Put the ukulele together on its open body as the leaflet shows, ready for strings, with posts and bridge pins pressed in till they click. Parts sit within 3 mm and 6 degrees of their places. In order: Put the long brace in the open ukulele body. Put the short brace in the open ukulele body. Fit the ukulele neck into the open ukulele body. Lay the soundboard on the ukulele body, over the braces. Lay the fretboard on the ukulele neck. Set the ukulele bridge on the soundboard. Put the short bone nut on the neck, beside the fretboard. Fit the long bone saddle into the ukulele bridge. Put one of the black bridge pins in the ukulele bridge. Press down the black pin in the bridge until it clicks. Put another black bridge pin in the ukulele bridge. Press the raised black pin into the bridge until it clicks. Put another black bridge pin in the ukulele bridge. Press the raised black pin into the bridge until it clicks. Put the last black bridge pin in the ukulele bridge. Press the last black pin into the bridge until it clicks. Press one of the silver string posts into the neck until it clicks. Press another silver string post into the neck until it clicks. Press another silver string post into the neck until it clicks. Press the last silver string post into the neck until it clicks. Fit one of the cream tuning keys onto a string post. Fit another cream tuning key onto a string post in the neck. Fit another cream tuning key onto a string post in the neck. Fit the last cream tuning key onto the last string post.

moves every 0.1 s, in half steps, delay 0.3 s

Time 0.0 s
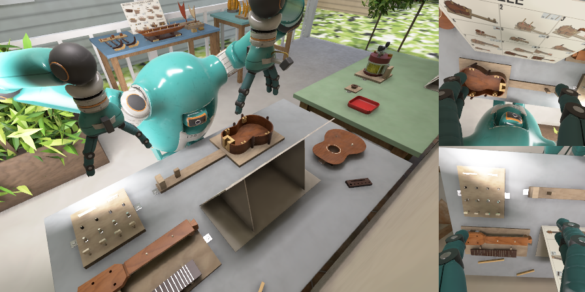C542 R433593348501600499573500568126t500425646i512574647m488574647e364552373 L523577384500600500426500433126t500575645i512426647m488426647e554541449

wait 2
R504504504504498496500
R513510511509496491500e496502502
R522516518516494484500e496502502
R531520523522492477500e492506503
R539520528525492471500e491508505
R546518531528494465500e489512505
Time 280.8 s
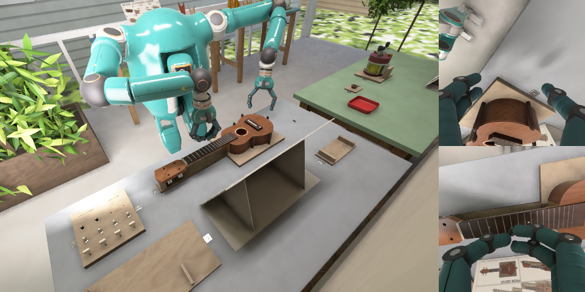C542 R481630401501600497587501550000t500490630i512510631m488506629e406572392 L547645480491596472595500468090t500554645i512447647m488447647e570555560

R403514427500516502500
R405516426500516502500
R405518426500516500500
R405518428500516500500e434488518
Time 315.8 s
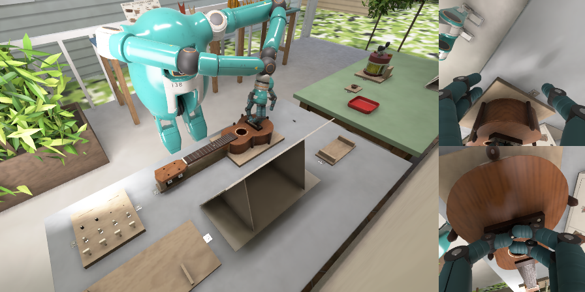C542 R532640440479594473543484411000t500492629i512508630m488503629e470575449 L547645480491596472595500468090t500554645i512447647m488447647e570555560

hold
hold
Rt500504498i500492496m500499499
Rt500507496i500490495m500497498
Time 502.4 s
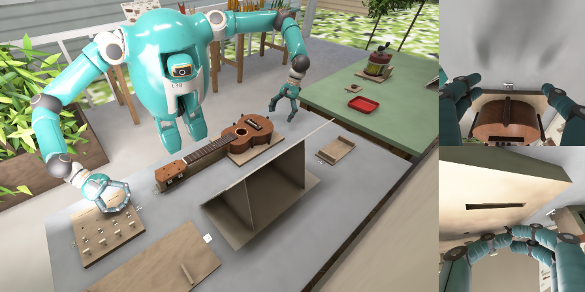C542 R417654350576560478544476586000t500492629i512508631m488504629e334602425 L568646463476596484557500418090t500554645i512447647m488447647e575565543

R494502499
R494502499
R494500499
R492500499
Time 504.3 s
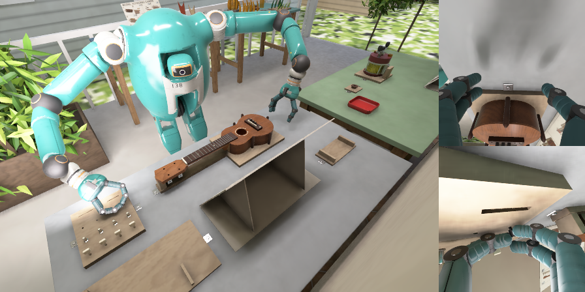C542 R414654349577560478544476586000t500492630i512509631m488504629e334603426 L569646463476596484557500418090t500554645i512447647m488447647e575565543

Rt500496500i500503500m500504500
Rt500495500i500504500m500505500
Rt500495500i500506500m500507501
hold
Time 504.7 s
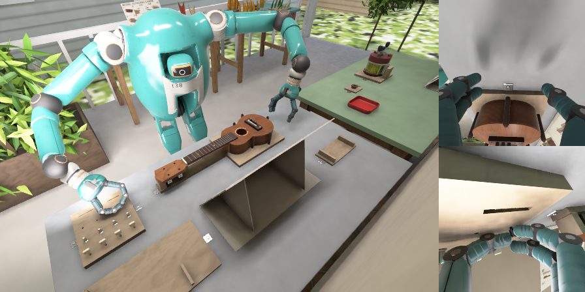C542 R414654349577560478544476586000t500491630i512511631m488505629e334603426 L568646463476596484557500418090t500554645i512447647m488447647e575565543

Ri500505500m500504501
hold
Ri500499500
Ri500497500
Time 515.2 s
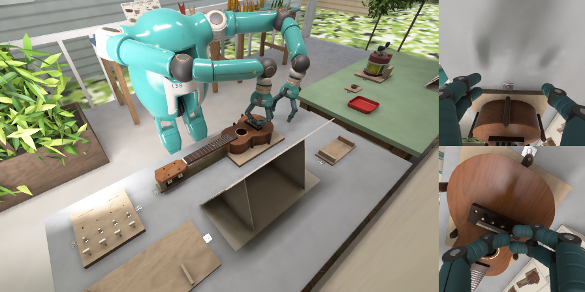C542 R537637435494599489591501459000t500490630i512509631m488503629e467575435 L568646463476596484557500418090t500554645i512447647m488447647e575565543

hold
hold
R500504500
R500508500
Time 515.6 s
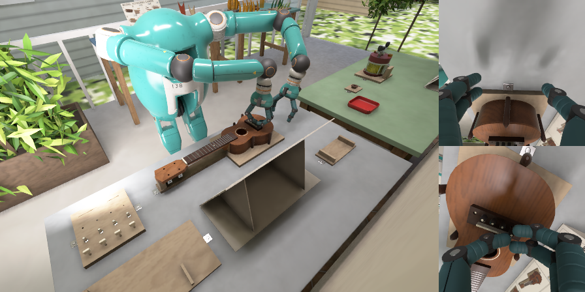C542 R537638435494599489590501457000t500490630i512509631m488503629e467576436 L568646463476596484557500418090t500554645i512447647m488447647e575565543

R500508500
hold
hold
hold
R500504500t500506497i500490495m500498499
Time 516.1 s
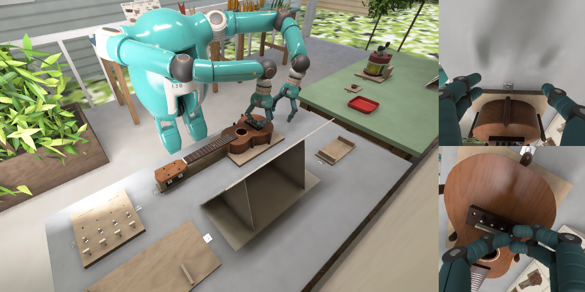C542 R537639435494599489590501457000t500490630i512509631m488503629e467576436 L568646463476596484557500418090t500554645i512447647m488447647e575565543

R500506500
R500508500t500507497i500490494m500498499
R500510500
hold
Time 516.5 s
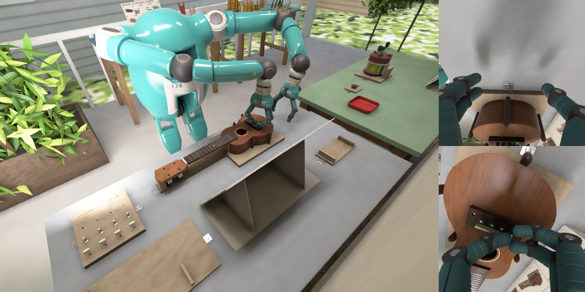C542 R537639435494599489590501457000t500490630i512509631m488503628e467576436 L568646463476596484557500418090t500554645i512447647m488447647e575565543

hold
hold
R500504500t500505497i500491495
R500502500t500504498i500493496m500501500
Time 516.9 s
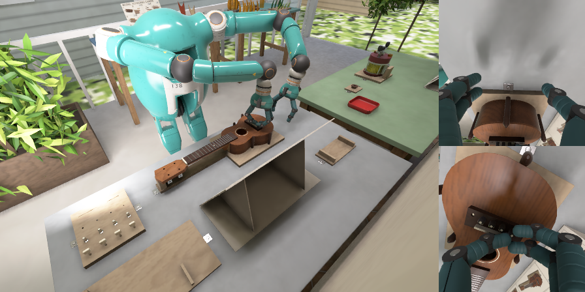C542 R537639435494599489590501457000t500490630i512509631m488502628e467576436 L568646463476596484557500418090t500554645i512447647m488447647e575565543

Rt500501499i500498499m500501500
Rt500499500i500501500
Rt500498500i500502500m500502500
Rt500496500i500504500m500503500
Rt500495500i500505500m500505500
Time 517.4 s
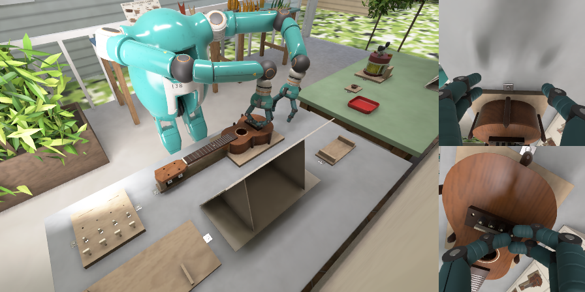C542 R537639435494599489590501457000t500490630i512510631m488502628e467577436 L568646463476596484557500418090t500554645i512447647m488447647e575565543

Rt500494501m500509502
Rt500494501i500502500m500508502
Rt500495501m500506502
Rt500496501m500504501
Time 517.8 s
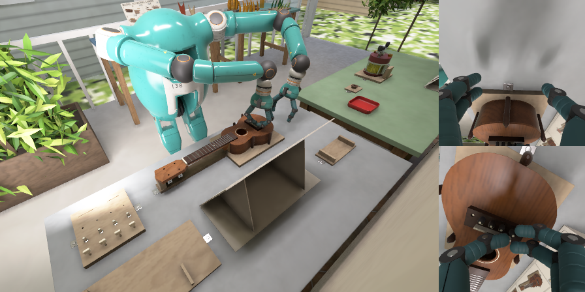C542 R537639435494599489590501457004t500488629i512513631m488505628e467577436 L568646463476596484557500418090t500554645i512447647m488447647e575565543

hold
Rt500498502
hold
Rt500499502
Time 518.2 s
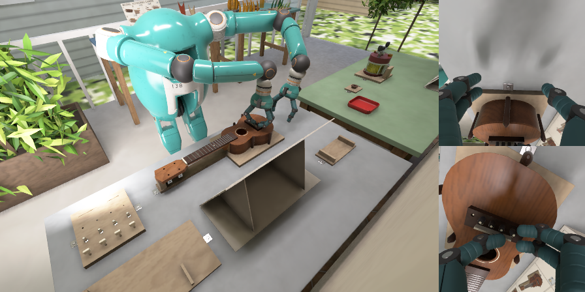C542 R537639435494599489590501457014t500483629i512515631m488513630e467577436 L568646463476596484557500418090t500554645i512447647m488447647e575565543

hold
R500500500t500500501
R500492500
R500484500502500500500t500500501
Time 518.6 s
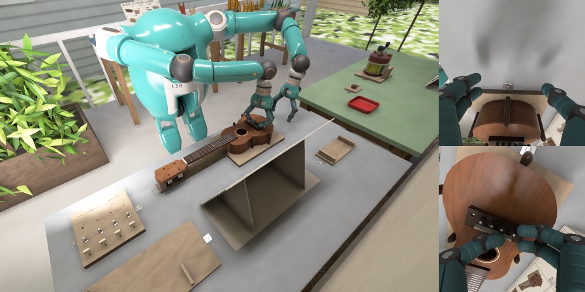C542 R537639435493599489590501457015t500482629i512515631m488514630e467576436 L568646463476596484557500418090t500554645i512447647m488447647e575565543

R502484500507496495500t500502500
R500492498513492490500
R500498496513492490500t500502499
R500500498511492493500
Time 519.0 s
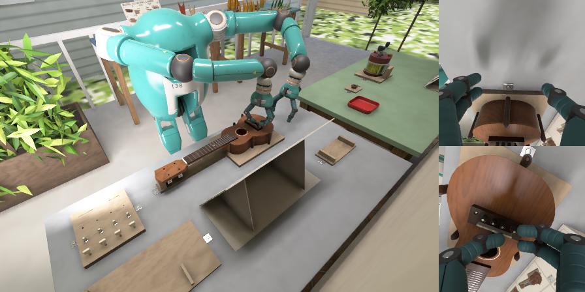C542 R537637435494599491590501457015t500482630i512515631m488514630e467576436 L568646463476596484557500418090t500554645i512447647m488447647e575565543

hold
R500500500
hold
hold
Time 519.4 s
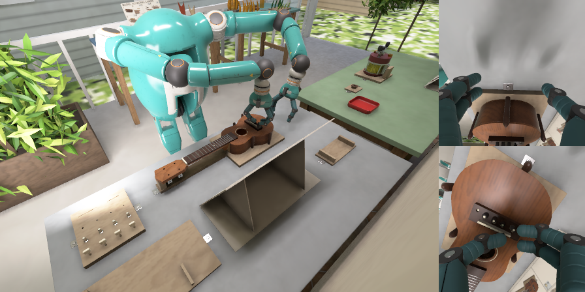C542 R537636435501600499593499463013t500484630i512515631m488514630e463577429 L568646463476596484557500418090t500554645i512447647m488447647e575565543

R510496501
R520494500
R524496501
R522502501
R512508501500500500500
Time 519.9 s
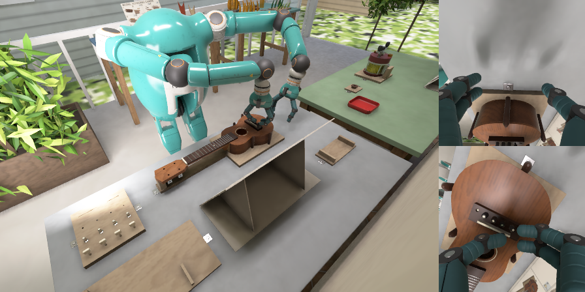C542 R538636435501600499593499463013t500484629i512515631m488514630e464577430 L568646463476596484557500418090t500554645i512447647m488447647e575565543

R504508500
R500506498
hold
R498502500
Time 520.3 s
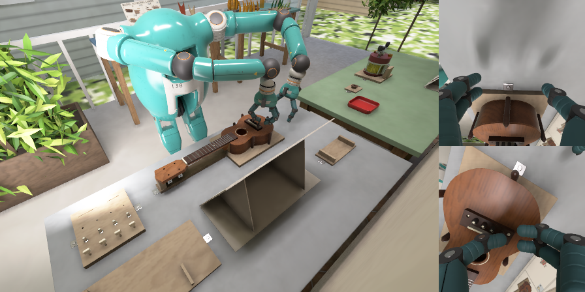C542 R543636435500600500593500463013t500484629i512515631m488514630e468575438 L568646463476596484557500418090t500554645i512447647m488447647e575565543

R496502500
hold
R496502498
hold
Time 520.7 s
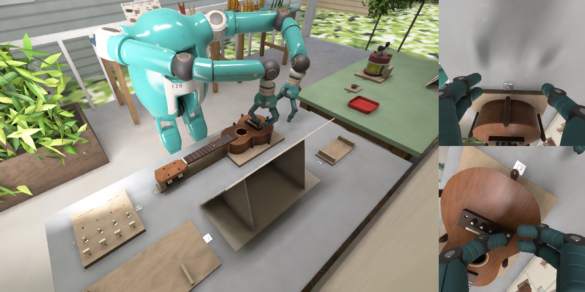C542 R542637435500600500593499463013t500484629i512515631m488514630e468575437 L568646463476596484557500418090t500554645i512447647m488447647e575565543

Rt500499501
hold
hold
R500504502
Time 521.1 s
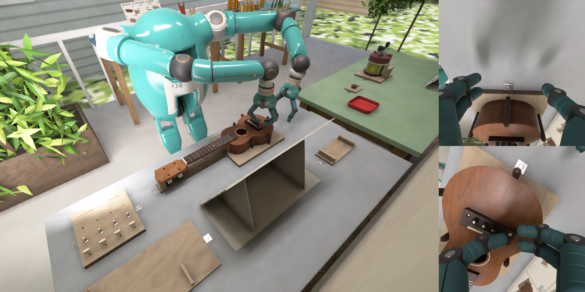C542 R542637435500600499593499463013t500485629i512515631m488514630e467576436 L568646463476596484557500418090t500554645i512447647m488447647e575565543

R500508502t500499502
R500508502
R500510502t500498502
Rt500497503
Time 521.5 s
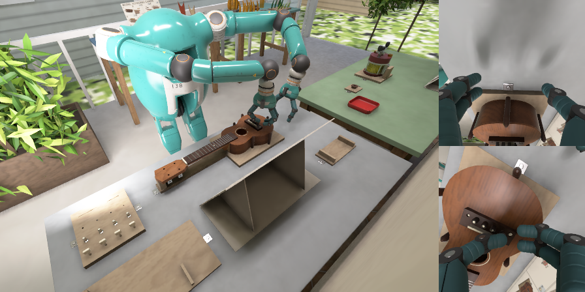C542 R542637435500600500593500463012t500485629i512515631m488514630e467576436 L568646463476596484557500418090t500554645i512447647m488447647e575565543

hold
hold
Rt500496504
R500508500
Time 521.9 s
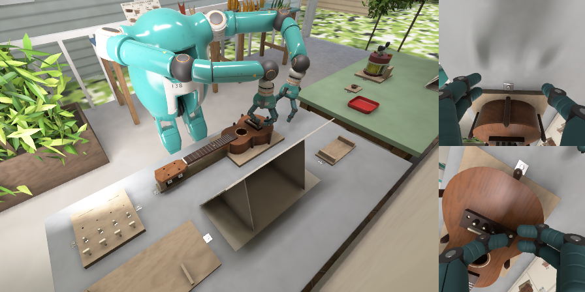C542 R542638435500600500593500463012t500486628i512515631m488514630e467576436 L568646463476596484557500418090t500554645i512447647m488447647e575565543

R500510498t500495504
hold
R500512498t500495504
R502512498
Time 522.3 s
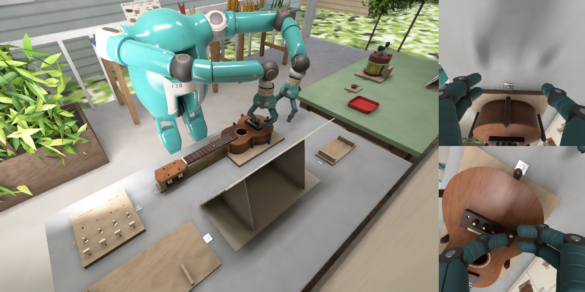C542 R542638435500600500593500463012t500486629i512515631m488514630e467576436 L568646463476596484557500418090t500554645i512447647m488447647e575565543

R502510500
hold
R500510502
R500512500
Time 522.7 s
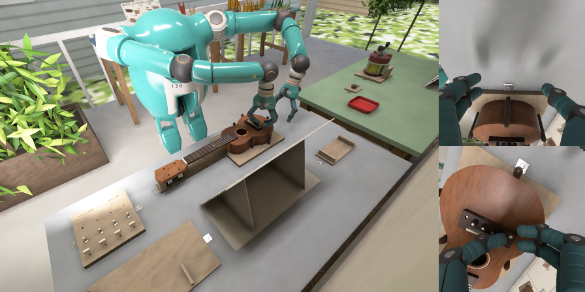C542 R542639435500600500593500463014t500484629i512515631m488514630e467577437 L568646463476596484557500418090t500554645i512447647m488447647e575565543

Rt500497504
R500510500
hold
hold
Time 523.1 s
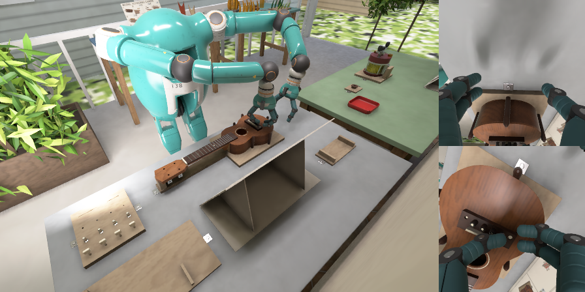C542 R542639435500600500593500463013t500484629i512515631m488514630e467577437 L568646463476596484557500418090t500554645i512447647m488447647e575565543

R500496498
R500484498t500496505
R502476498
R502474500t500501499
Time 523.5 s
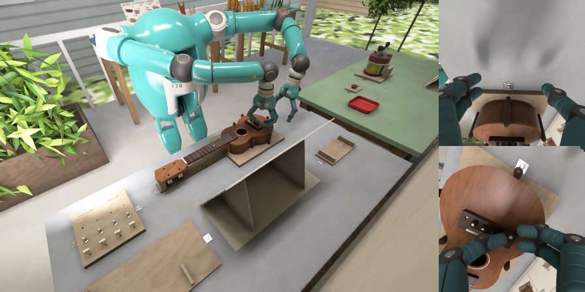C542 R542639435500600500593500463013t500485629i512515631m488514630e467577437 L568646463476596484557500418090t500554645i512447647m488447647e575565543

R500484500t500503497
Rt500503496
hold
hold
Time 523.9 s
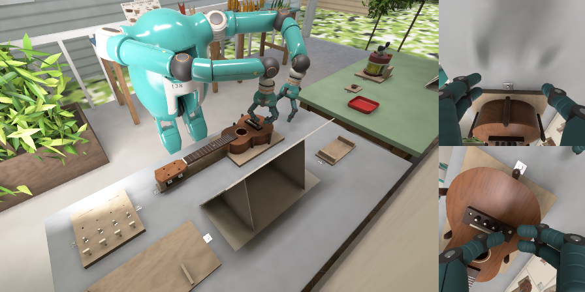C542 R542634435500600499593499463016t500481633i512515631m488514630e467575435 L568646463476596483557500418090t500554645i512447647m488447647e575565543

R500494500
R500486500
hold
R500498500
hold
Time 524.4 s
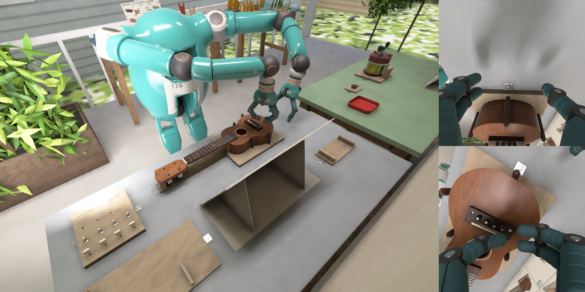C542 R542633435500600499593499463013t500484629i512515631m488514630e467574435 L568646463476596484557500418090t500554645i512447647m488447647e575565543

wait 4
R498502500
hold
R500502500
hold
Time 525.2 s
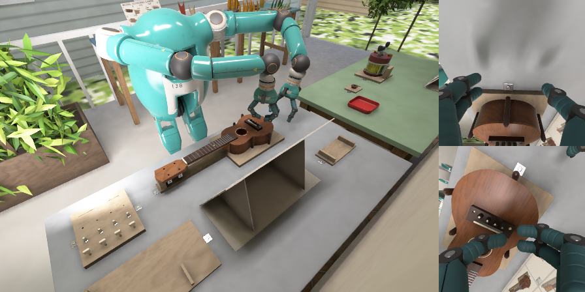C542 R542632435500600500593499463013t500484629i512515631m488514630e467573435 L568646463476596484557500418090t500554645i512447647m488447647e575565543

hold
Rt500498503i500502503m500502503
Rt500486512i500514512m500515512
Rt500466518i500536518m500536518
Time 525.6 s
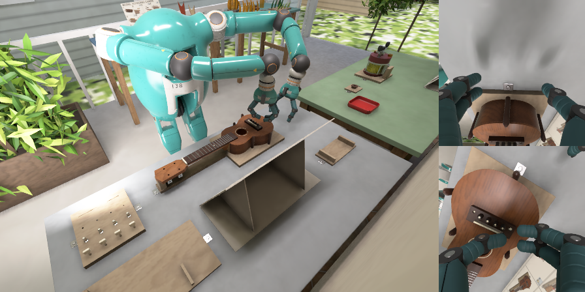C542 R542632435500600500593499463013t500484629i512515631m488514630e467574435 L568646463476596484557500418090t500554645i512447647m488447647e575565543

Rt500452514i500548513m500548514
Rt500458505i500543504m500543504
hold
Rt500487497i500512497m500512497
hold
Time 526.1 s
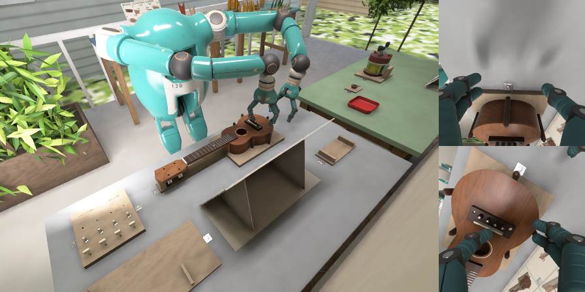C542 R542632435500600500593499463077t500453648i512547649m488547649e467574435 L568646463476596484557500418090t500554645i512447647m488447647e575565543

hold
R489486491500498500500t500508499i500492500m500492500e489490477
R476472481500496500500t500512500i500488500m500488500e476486452
R451470461502488500500t500511500i500489500m500489500e455494427
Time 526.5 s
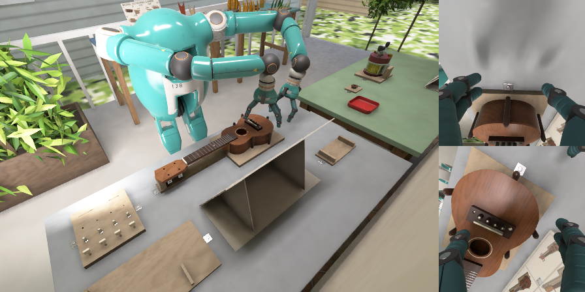C542 R542632435500600500593499463126t500426646i512573647m488573647e467574435 L568646463476596484557500418090t500554645i512447647m488447647e575565543

R429478446502480502500t500509499i500489499m500489499e435504409
R416484433500476500500i500489500m500489500e423506404
R407494428500474502500t500505500i500489500m500489500
R405496424500474502500t500506500i500488500m500488500
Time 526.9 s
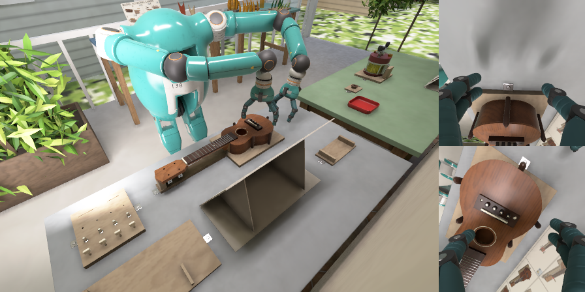C542 R536627431501600500595499467109t500437646i512562647m488562647e461572425 L568646463476596484557500418090t500554645i512447647m488447647e575565543

R405500424502476502500t500507500i500488500m500488500
R407504426502478500500t500508500i500488500m500488500
R407506426500478500500t500509500i500488500m500488500
R405510426500480502500t500509500i500488500m500488500e407498460
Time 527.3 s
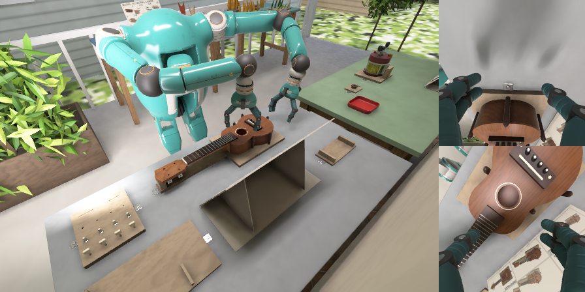C542 R516625415501600499599499486088t500444646i512549647m488549647e442574405 L568646463476596483557500418090t500554645i512447647m488447647e575565543

R407510426500480502500t500509500i500488500m500488500
R407510426500480502500t500509500i500488500m500488500
R407512426500480502500t500511500i500488500m500488500
R407512426500480500500t500512500i500488500m500488500
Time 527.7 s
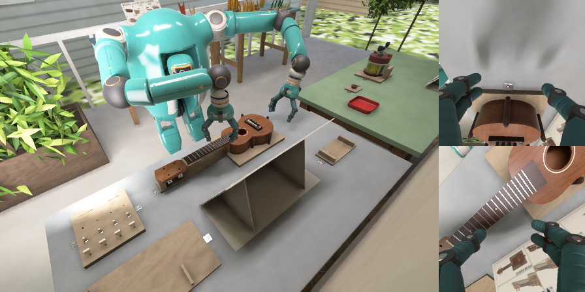C542 R495626399501600499600499503063t500454646i512535647m488534647e421575394 L568646463476596484557500418090t500554645i512447647m488447647e575565543

R407514426500480500500t500512500i500495500m500495500
R407514426500480502500t500513500i500494500m500494500
R407514424500480502500t500513500
R407518424500480500500t500503499i500497499m500497499
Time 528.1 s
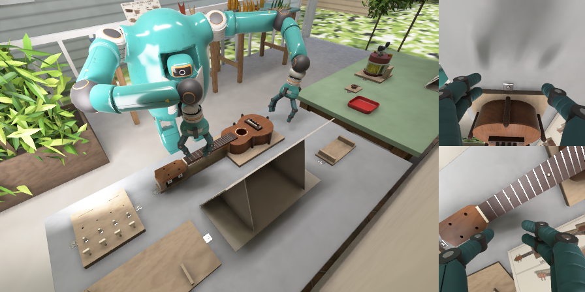C542 R475629382501600499598499518037t500467646i512521647m488520647e400575390 L568646463476596484557500418090t500554645i512447647m488447647e575565543

R407520426500478500500t500510496i500490497m500491497e434490508
R405522428500476500500t500502499i500499499m500499499e443490509
R407524428500476500500t500509498i500495499m500495499e451496510
R411528430498476500500t500512496i500493497m500492497
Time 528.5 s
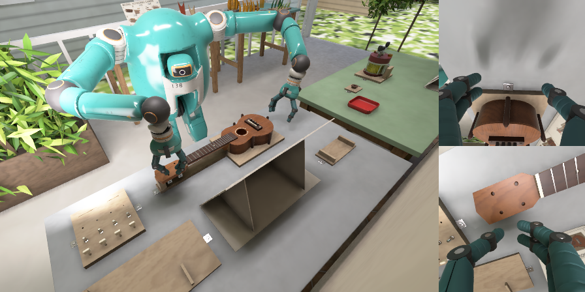C542 R454632366500600500594500533018t500480646i512515647m488515647e383575390 L568646463476596484557500418090t500554645i512447647m488447647e575565543

R418532433498478500500t500513495i500491496m500490496
R431536446498480500500t500495503i500505502m500506502
R447538460498484500500
R467532474500490502500
